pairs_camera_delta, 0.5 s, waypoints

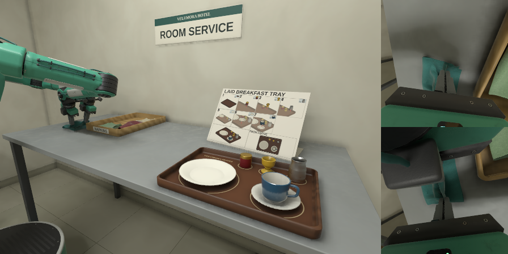R -743 -27 1241, -21 80 56, 78 49 -39, 2. L -696 -45 1320, -34 86 37, 79 48 -39, 2. Base. Camera 335, 0 -97 -25

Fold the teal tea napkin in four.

R: position x=+16 y=+20 z=-5 rotation rx=+0.4 ry=-0.2 rz=+1.0 grip=-2 | L: position x=+16 y=+18 z=-6 rotation rx=+0.8 ry=+0.0 rz=+0.9 grip=+2 | base forward=+0 left=+0 turn_left=+0.0
